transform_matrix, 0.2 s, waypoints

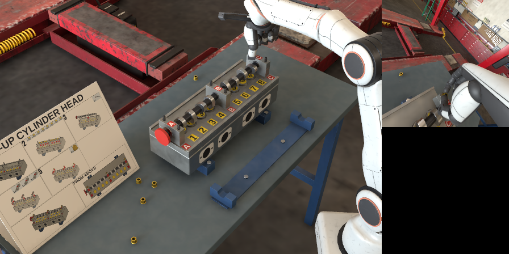R 372 -616 187, 0 0 -100, -12 -99 0, 0, tips 25 50 155, 26 80 158, 9 63 99, -14 58 88, -31 58 80. Base. Camera 478 805 1178, 5 -73 -68, -100 -7 0
matrix: 0.993 -0.119 -0.002 0.372 -0.119 -0.993 0.001 -0.616 -0.003 -0.001 -1.000 0.187; gripper: 0.000; thumb: 0.025 0.050 0.155; index: 0.026 0.080 0.158; middle: 0.009 0.063 0.099; ring: -0.014 0.058 0.088; little: -0.031 0.058 0.080
base: 0.000 0.000 0.000

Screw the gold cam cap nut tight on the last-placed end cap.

matrix: 0.993 -0.120 -0.003 0.372 -0.120 -0.993 0.002 -0.616 -0.003 -0.001 -1.000 0.187; gripper: 0.006; thumb: 0.025 0.045 0.155; index: 0.025 0.084 0.157; middle: 0.009 0.063 0.098; little: -0.030 0.058 0.079
